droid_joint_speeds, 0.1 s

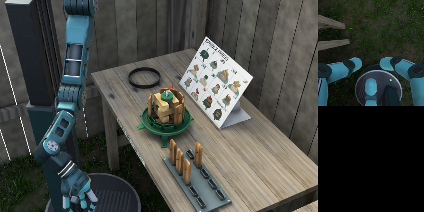R joints 93 33 61 50 -79 95, 160 -534 197, 17 -17 -97, -96 21 -20, 34, tips 0 -25 153, 22 13 153, -22 13 153. Torso joints 835. Base. Camera 481 -1324 1302, -7 78 -63, 100 9 1

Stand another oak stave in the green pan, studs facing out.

[0.03, -0.01, 0.02, 0.02, -0.03, -0.01, 0.77, 0.000, 0.000, 0.000, 0.000, 0.000, 0.000, 0.000, 0.000, 0.000, 0.000, 0.000, 0.000, 0.48]
